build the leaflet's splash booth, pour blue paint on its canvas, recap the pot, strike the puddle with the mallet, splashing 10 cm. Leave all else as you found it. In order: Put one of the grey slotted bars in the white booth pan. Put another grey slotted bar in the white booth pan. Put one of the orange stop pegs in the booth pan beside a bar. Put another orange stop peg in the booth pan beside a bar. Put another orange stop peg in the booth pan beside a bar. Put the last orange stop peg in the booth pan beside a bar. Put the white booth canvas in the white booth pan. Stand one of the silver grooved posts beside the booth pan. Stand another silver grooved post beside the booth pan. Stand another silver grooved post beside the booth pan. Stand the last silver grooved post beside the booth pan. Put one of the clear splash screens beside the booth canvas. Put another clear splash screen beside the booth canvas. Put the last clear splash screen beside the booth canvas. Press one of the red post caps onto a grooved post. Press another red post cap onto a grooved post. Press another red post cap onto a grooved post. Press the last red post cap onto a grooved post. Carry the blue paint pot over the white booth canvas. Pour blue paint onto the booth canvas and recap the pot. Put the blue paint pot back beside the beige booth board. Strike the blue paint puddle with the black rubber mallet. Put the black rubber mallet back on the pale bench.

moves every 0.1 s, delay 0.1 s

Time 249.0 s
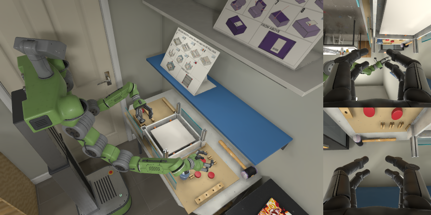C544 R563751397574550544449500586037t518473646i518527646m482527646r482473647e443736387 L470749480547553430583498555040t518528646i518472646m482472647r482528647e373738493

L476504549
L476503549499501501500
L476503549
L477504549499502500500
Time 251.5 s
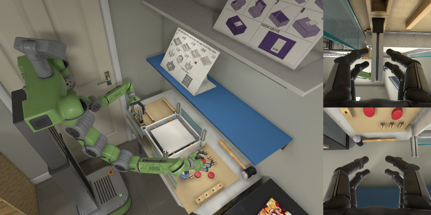C544 R563751397574550544449500586037t518473646i518527646m482527646r482473647e443736387 L455775514543553427586500551040t518528646i518472646m482472647r482528647e372740505

Lt500496500m500505500r500495500
Lt500496500i500505500m500505500r500495500
Lt500496500i500505500m500505500r500495500
Lt500496500i500505500m500505500r500495500
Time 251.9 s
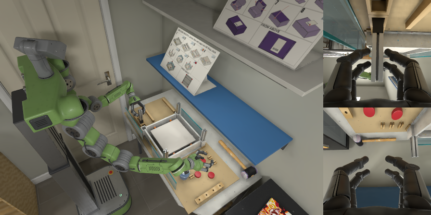C544 R563751397574550544449500586037t518473646i518527646m482527646r482473647e443736387 L455775514543553427586500551030t518523646i518478646m482478647r482522647e372740505

Lt500496500i500505500m500505500r500495500
Lt500496500i500505500m500506500r500499500
Lt500499500i500502499m500503499r500498499
Lt500493498i500511496m500512496r500487496
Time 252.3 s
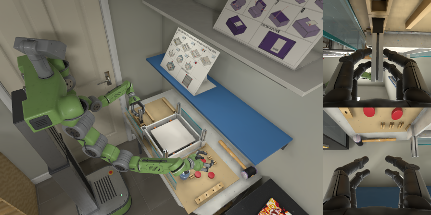C544 R563751397574550544449500586037t518473646i518527646m482527646r482473647e443736387 L455775514543553427586500551023t518520647i518481647m482481648r482520647e372740505

Lt500486494i500520491m500521490r500477490
Lt500482492i500526488m500526487r500472487
hold
Lm500526488r500474488
hold
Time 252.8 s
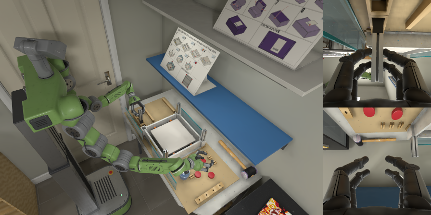C544 R563751397574550544449500586037t518473646i518527646m482527646r482473647e443736387 L455775514543553427586500551020t518519646i518482646m482482646r482518646e372740505

hold
hold
hold
L498499500
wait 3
L499487500
L499475499
L499466497
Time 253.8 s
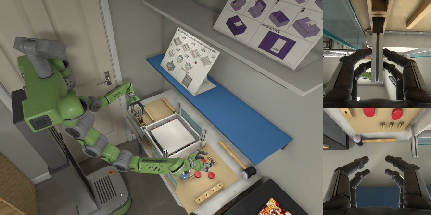C544 R563751397574550544449500586037t518473646i518527646m482527646r482473647e443736387 L455773514543553427586500551020t518519646i518482646m482482646r482518646e372740505

L500464491499500500500
L503465479
L507470466498501500500
L510480459
